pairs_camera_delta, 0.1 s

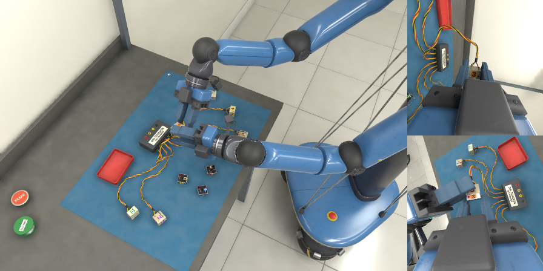R -59 -31 1041, -29 90 33, -77 -42 48, 28. L -78 -3 1019, -92 -23 33, -11 -64 -76, 29. Camera 1011, 1 -56 -83

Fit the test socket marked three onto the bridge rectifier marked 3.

R: position x=+1 y=-2 z=+0 rotation rx=+0.0 ry=-0.2 rz=-0.2 grip=-28 | L: position x=+1 y=-1 z=+0 rotation rx=-0.1 ry=-0.2 rz=-0.3 grip=-28
